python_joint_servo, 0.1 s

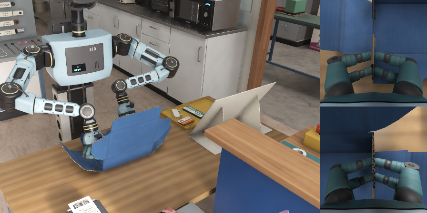R joints 72 41 -94 105 -131 70 -18, 521 -133 36, 41 1 -91, 1 -100 0, 0, tips 19 -6 107, 19 6 107, -19 7 107, -19 -6 107. L joints 64 45 -102 137 -157 88 8, 374 110 43, 54 1 -84, 1 -100 0, 0, tips 19 5 107, 19 -8 107, -19 -7 107, -19 6 108. Torso joints 668. Base. Camera 1599 -583 890, -73 51 -45, 56 83 3
right.servo_j([1.256, 0.714, -1.635, 1.827, -2.283, 1.215, -0.312])
right.gripper.move(0.000)
right.move_thumb(0.019, -0.006, 0.107)
right.move_index(0.019, 0.006, 0.107)
right.move_middle(-0.019, 0.007, 0.107)
right.move_ring(-0.019, -0.006, 0.107)
left.servo_j([1.116, 0.787, -1.776, 2.385, -2.748, 1.536, 0.142])
left.gripper.move(0.000)
left.move_thumb(0.019, 0.005, 0.107)
left.move_index(0.019, -0.008, 0.107)
left.move_middle(-0.019, -0.007, 0.107)
left.move_ring(-0.019, 0.006, 0.108)
torso.move(0.668)
base.move(0.000, 0.000, 0.000)

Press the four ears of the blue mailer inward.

right.servo_j([1.252, 0.708, -1.638, 1.814, -2.287, 1.209, -0.316])
right.move_thumb(0.019, 0.002, 0.101)
right.move_index(0.019, -0.008, 0.093)
right.move_middle(-0.019, -0.005, 0.098)
right.move_ring(-0.019, 0.006, 0.098)
left.servo_j([1.155, 0.785, -1.688, 2.306, -2.485, 1.488, 0.034])
left.move_thumb(0.019, -0.002, 0.101)
left.move_index(0.019, 0.005, 0.096)
left.move_middle(-0.019, 0.006, 0.096)
left.move_ring(-0.019, -0.007, 0.096)
